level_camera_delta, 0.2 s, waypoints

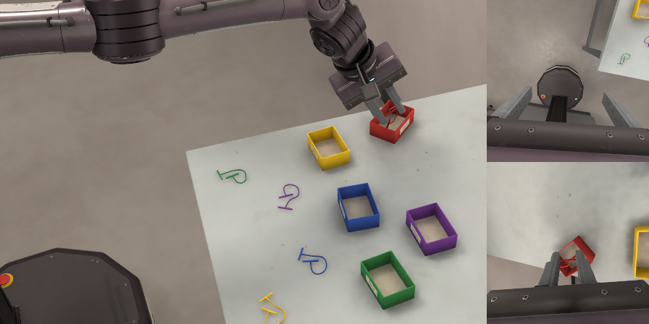R 162 826 950, 42 90 10, -88 43 -21, 24. L -214 590 1089, 0 100 0, 32 0 -95, 110. Camera 887, -7 69 72, 99 10 0

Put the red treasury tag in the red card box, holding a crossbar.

R501507500500500500495 L500500500500500500500
